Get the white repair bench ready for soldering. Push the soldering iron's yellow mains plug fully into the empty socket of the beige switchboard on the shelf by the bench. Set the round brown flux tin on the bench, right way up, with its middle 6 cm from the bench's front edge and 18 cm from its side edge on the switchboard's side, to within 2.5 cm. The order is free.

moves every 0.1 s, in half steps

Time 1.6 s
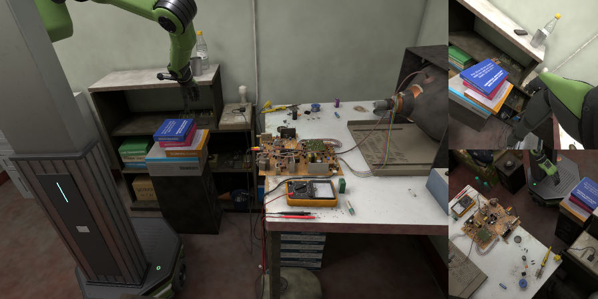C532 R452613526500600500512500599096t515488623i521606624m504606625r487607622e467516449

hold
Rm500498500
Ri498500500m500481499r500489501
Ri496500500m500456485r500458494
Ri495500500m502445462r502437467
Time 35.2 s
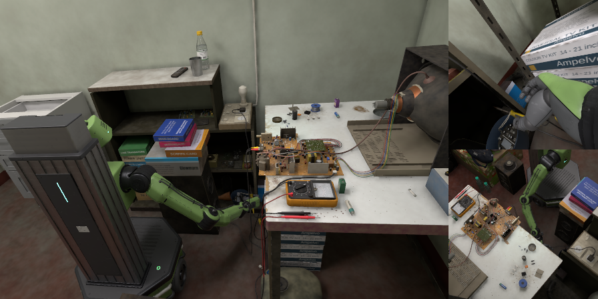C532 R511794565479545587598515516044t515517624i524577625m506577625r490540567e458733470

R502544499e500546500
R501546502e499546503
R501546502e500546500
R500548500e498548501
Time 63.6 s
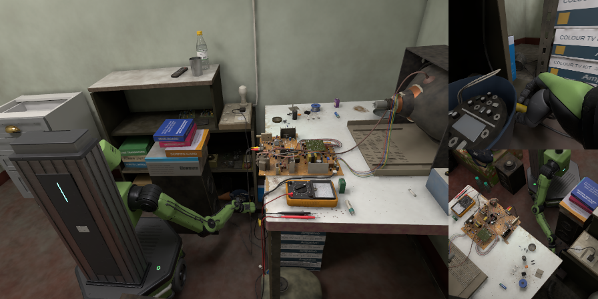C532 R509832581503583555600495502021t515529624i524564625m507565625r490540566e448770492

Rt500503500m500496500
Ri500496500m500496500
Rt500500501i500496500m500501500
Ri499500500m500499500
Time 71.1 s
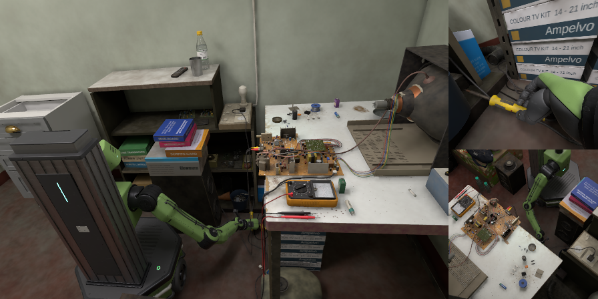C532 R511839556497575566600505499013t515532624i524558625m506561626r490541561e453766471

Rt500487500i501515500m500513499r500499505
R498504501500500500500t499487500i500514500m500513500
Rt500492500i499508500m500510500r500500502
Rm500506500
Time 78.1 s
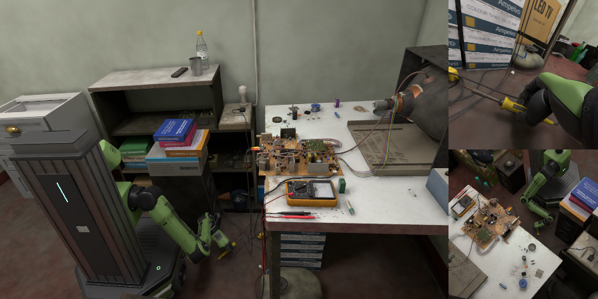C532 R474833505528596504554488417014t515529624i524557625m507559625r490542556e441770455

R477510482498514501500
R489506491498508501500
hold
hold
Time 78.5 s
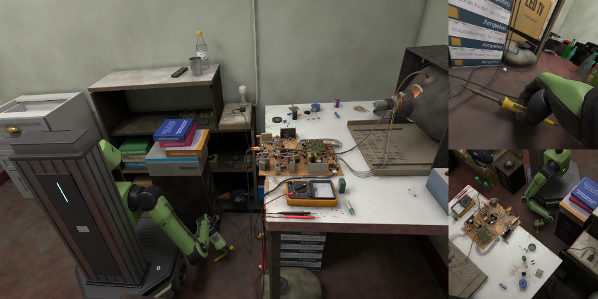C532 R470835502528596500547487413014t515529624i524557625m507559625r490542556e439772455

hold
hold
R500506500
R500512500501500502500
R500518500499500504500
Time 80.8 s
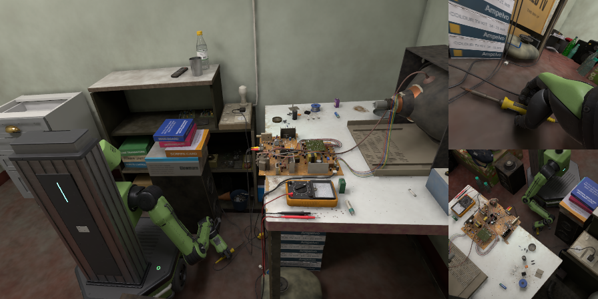C532 R470841502524597501547489412034t514522624i524571625m507571626r490540563e437774456

Rr500500503
hold
hold
R504478494499498496500
R508458487496496493500
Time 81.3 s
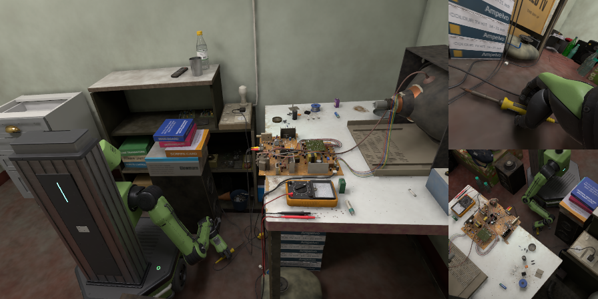C532 R470840502525597501547488413034t515522624i523571625m507571626r490540565e437773455

R510466486496498493500r500500501
R507490489499500496500
R506504492
R503508497
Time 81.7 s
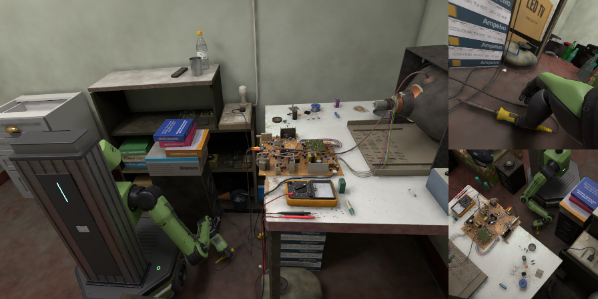C532 R472836499528596499548485413034t515522624i523571625m507571626r490540566e440771453

R502506499
hold
R503500495t501500500
R506498492499498498500
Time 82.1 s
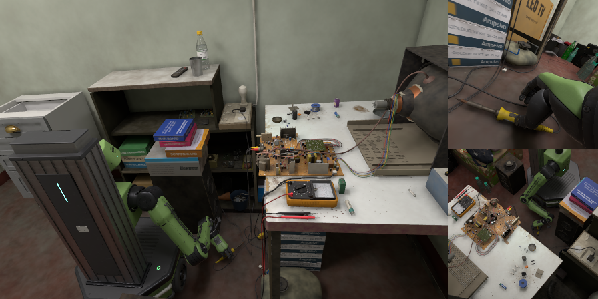C532 R472837499528596499548485413034t515522624i523571625m507571626r490540566e440771453

R508498491
R508498491499500498500
R507500489499500498500
R509500489499500498500
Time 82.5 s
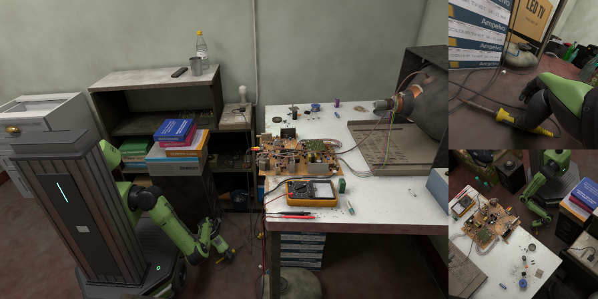C532 R473836497530595499548484414035t516522624i523571625m507571626r490540566e441769452

R507500489499500498500
R507500489497500499500
R509500489497500499500
R509502489499498498500t499502501
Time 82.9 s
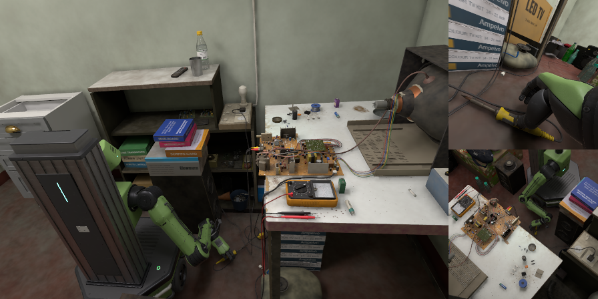C532 R475836495531595499548483414035t516521624i523571625m507571626r490540566e441768451

R506502492
R503500495t498502500
R502492499499500498500
R502484499499500496500
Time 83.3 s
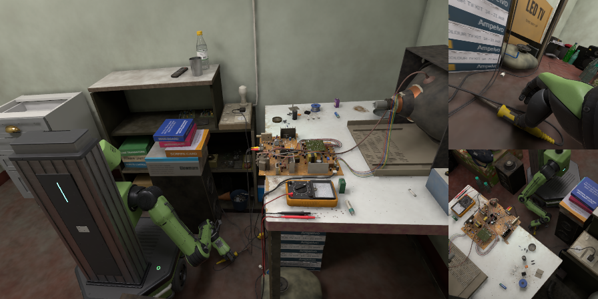C532 R475836494532595499549483414033t515523625i523571625m507571626r490540566e442767450

R502478499497500497500
R500478500497500497500t501499500
R500484500
hold
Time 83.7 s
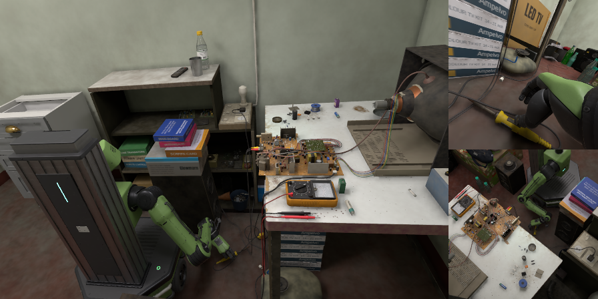C532 R476832494534594497548480415034t515523625i523571625m507571626r490540566e443766449

hold
hold
R501506496
R501514491
R503516489501500502500
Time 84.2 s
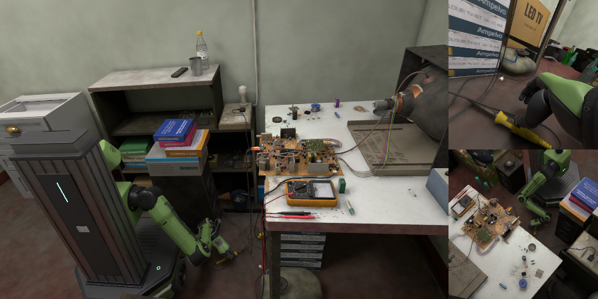C532 R476833493534594497548480415034t515522625i523571625m507571626r490540566e443766449

R502516493
R501512496
R500508500501500502500
R497506505
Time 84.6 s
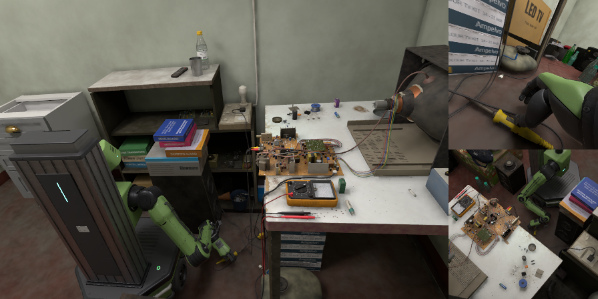C532 R476836492533594498549481415033t515524624i523571625m507571626r490540566e442766449

R496504512501500502500
R494504515501502502500t499495501
R495504516503502501500
R495504516503500503500t499492501
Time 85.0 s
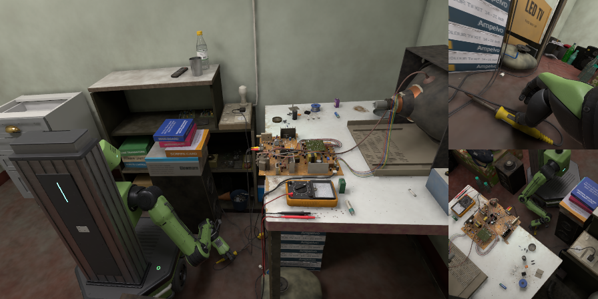C532 R475836494532595498548482414029t516528624i523571625m507571626r490540566e441768450

R496504514t499491501
R498502507t499493501
Rt499500500
Rt500503500
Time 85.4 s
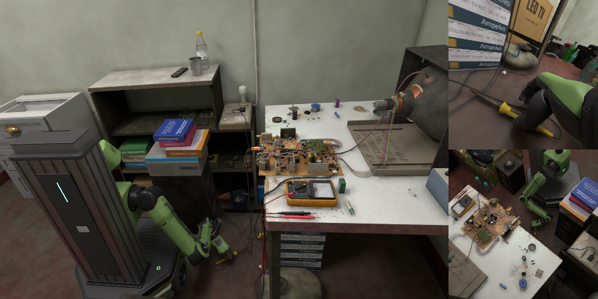C532 R474836497530595499549484414038t515519625i523571625m507571626r490540566e441769451

hold
hold
R501494496499500498500
R503490491
R507492483497500497500
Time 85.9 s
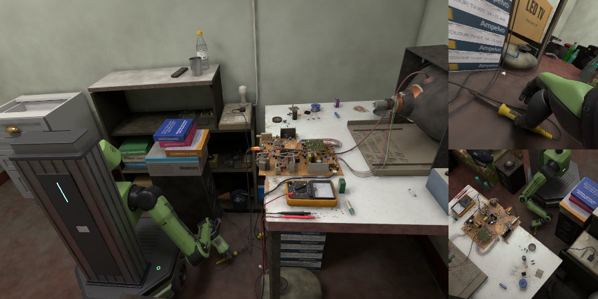C532 R474835496531595499549483414034t515522625i523571625m507571626r490540566e441768451

R510498478497500497500
R508502480
R505506490
R503508495
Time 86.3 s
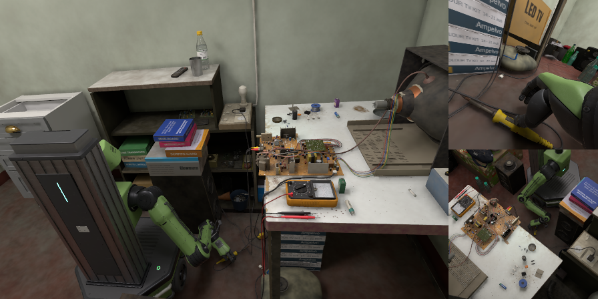C532 R476835492533594498548481415033t515523625i523571625m507571626r490540566e442767449

R499512498501500502500
R499510504t500497500
R497506509501500502500t500494501
R496504512501500502500t499491501
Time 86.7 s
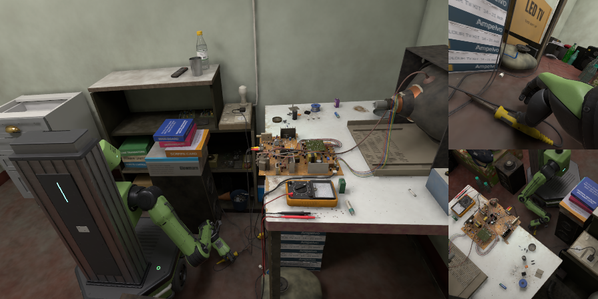C532 R475836493532595498548482414027t516530623i523571625m507571626r490540566e442767449

R496504514501500502500t499489502
R496506514501502502500t499487502
R496506512501502502500t499486502
R498506507501500502500t499485502
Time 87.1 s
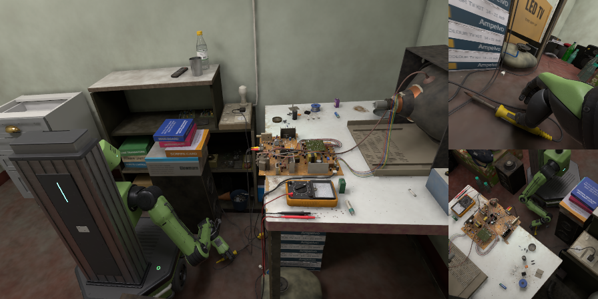C532 R474836496530595499548484414032t516524624i523571625m507571626r490540566e441769451

Rt498489502
Rt500501500
Rt500507500
Rt500508499
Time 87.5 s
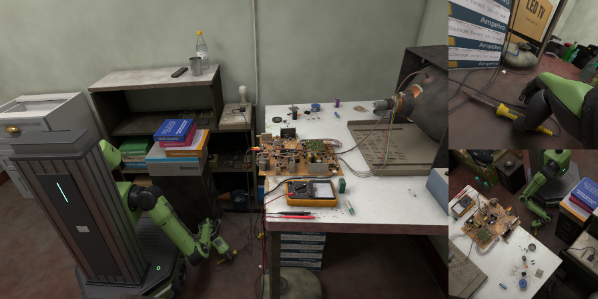C532 R474837496530595499548484414040t515516625i523571625m507571626r490540566e441769451

hold
hold
R500490500499500498500
R501484497
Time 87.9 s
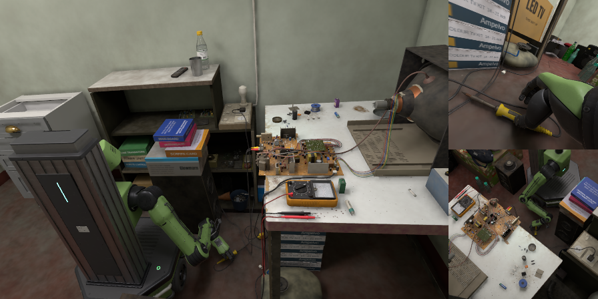C532 R474837496530595499548484414034t515522624i523571625m507571626r490540566e441769451

R505486490499498496500
R511494482499498496500
R510502484
R506508492
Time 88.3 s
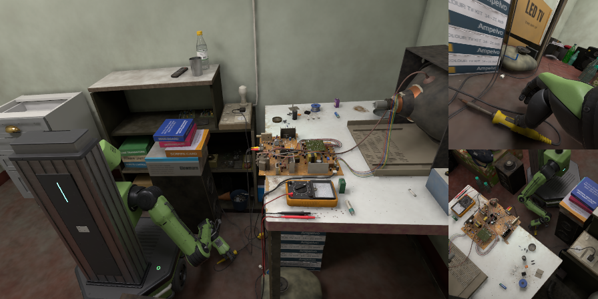C532 R475835494533595498549482415034t515522624i523571625m507571626r490540566e442767449

R501512497
R501512497501502502500
R503510495
R506506492500500500500t500494501
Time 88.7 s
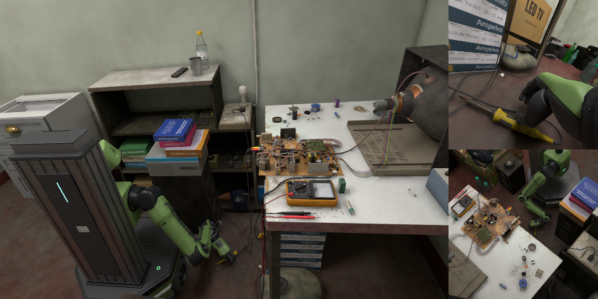C532 R476837493532595498548482414028t516528623i523571625m507571626r490540566e442767449

R507504489t499492502
R507502489499498498500t499491502
Rt499491502
Rt499491501
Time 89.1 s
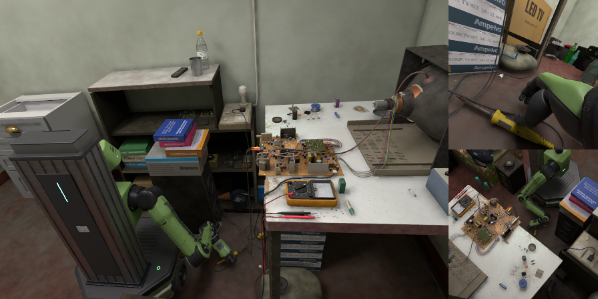C532 R477837491533594499549482415031t516525624i523571625m507571626r490540566e442766448

hold
hold
Rt498492501
Rt498493500
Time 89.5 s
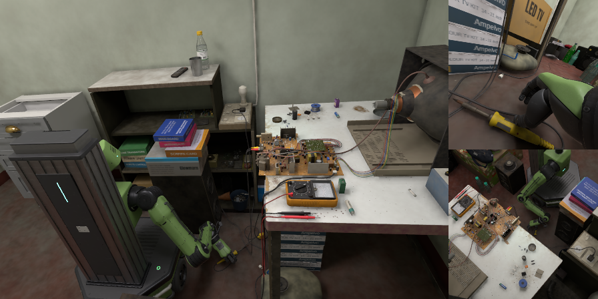C532 R477837491533594499549482415034t516522625i523571625m507571626r490540566e442766448

R502502499t497494500
R503504497
R504504494
R504504492t499498501
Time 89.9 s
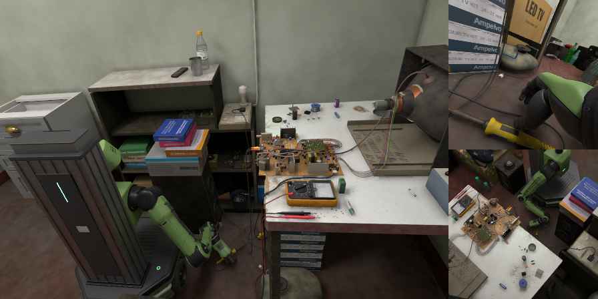C532 R477838491533594499549482415039t514517625i523571625m507571626r490540566e442766448

R504502492t501504500
R504502492t501505500
R504502494
hold
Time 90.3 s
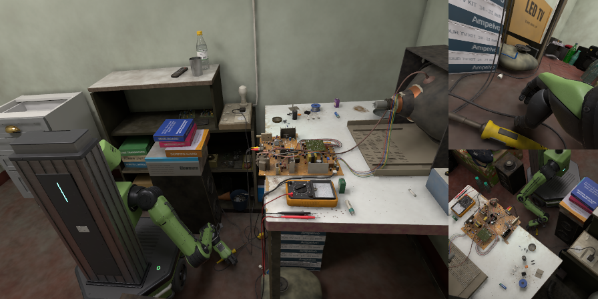C532 R478838489533594498549481415035t514521625i523571625m507571626r490540566e443765447

R501496497499500498500
R503490495
R501482497499500496500
R500472500499498496500
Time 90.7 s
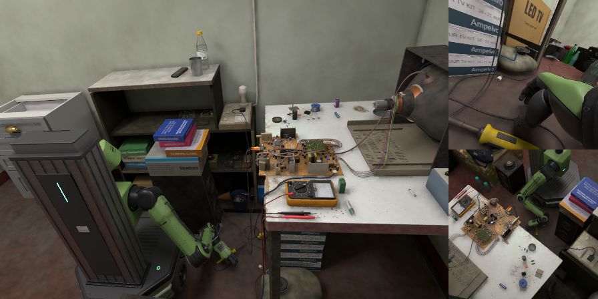C532 R478836488535594498549480415035t514521625i523571625m507571626r490540566e443764446

R498474501499498496500
hold
hold
hold
hold
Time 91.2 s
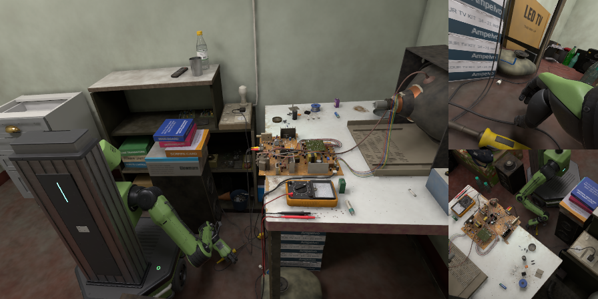C532 R478833488537593498549479416035t514521625i523571625m507571626r490540566e445763446

hold
R500494500
R500480500e501484502
R500464500e499466503
R503454501e501454502
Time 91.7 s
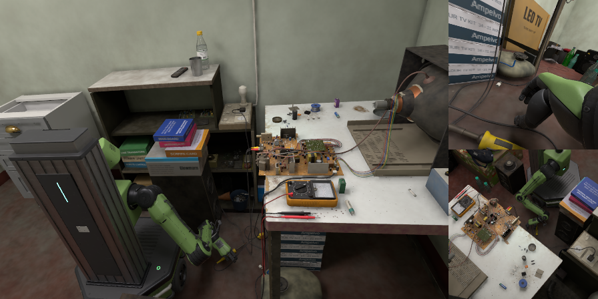C532 R478829489537593498549478416035t514521625i523571625m507571626r490540566e445759446

R502452499e501454502
R502458499e500458500
R500472500e500472500
hold
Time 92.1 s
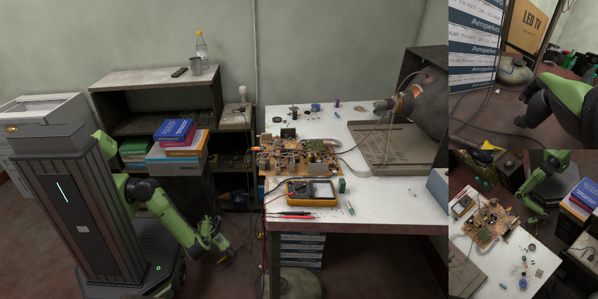C532 R478821489537593498549479416035t514521625i523571625m507571626r490540566e445750446

hold
hold
hold
R503500501496488506500t501499500i500502500m499502500
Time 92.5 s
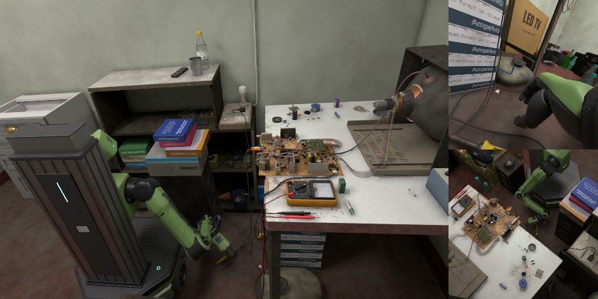C532 R478821489536593498550479416035t514521625i523572625m507571626r490540566e445750446

R504502505494474513500t501498500i500503500m499503500
R504504505492468515500
R502506508492466515500
R501504508492466515500
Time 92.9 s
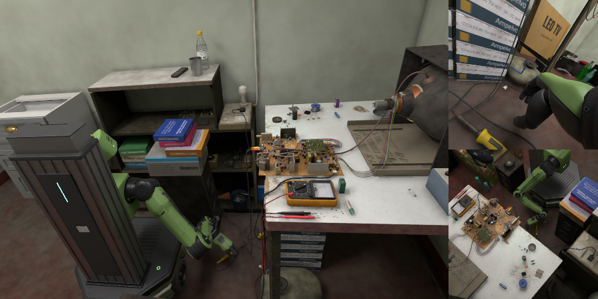C532 R479822490528596499568480429040t515520625i523574626m506574626r490540566e447747444

R498504507492464515500
R498504507492464513500
R498504507492464513500
R498504507492466513500
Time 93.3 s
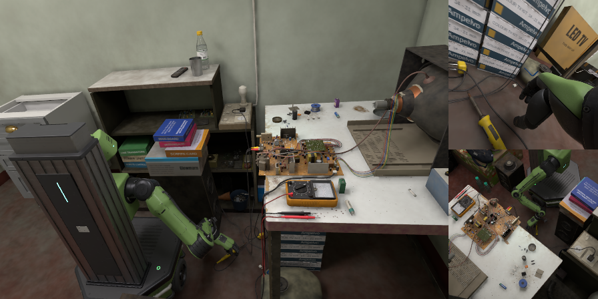C532 R478823492517599499587485453040t515520625i523574626m506574626r490540566e450741441

R498504507491466511500
R496504508491464511500
R496502508491464511500
R496502506490464509500
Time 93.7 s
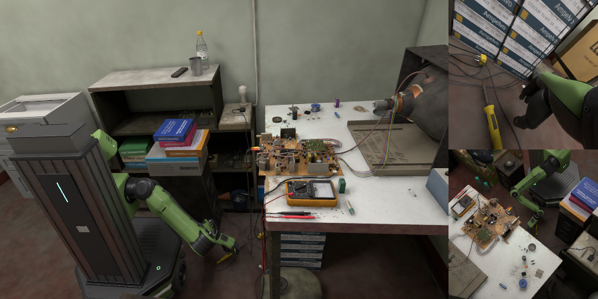C532 R477823493509599496597490478040t515520625i523574626m506574626r490540566e453736440

R497504505490464509500
R497504505490464509500
R498504507490464509500
R496504508490464509500
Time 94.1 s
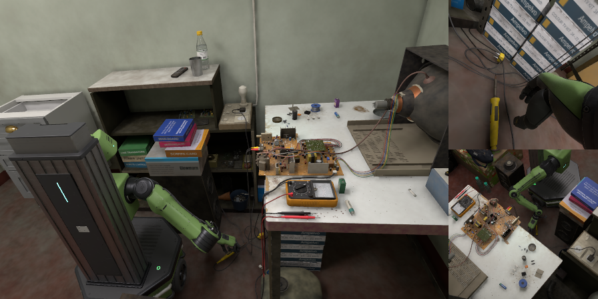C532 R476824494504599490600496505040t515520625i523574626m506574626r490540566e457731440

R498504507490464508500
R498504507490464508500
R498504507492464507500
R497502505492464507500
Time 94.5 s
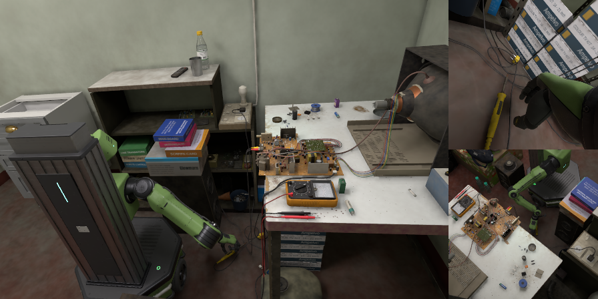C532 R476825495502599485596502528040t515520625i523574626m506574626r490540566e460727441

R498502507492462507500
R498504507492462507500
R498504507494462506500
R496502508494464506500
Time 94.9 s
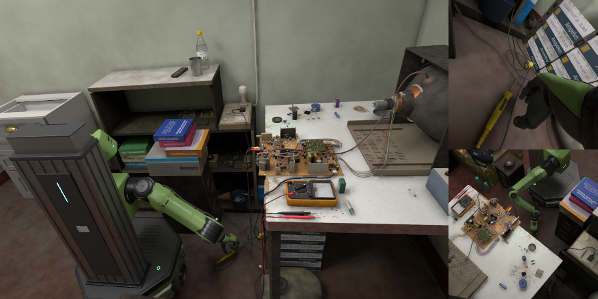C532 R476826497502598479582510556040t515520625i523574626m506574626r490540566e463722443

R496502508494464506500
R496504508494462506500
R498502507494462506500
R497502509496462506500
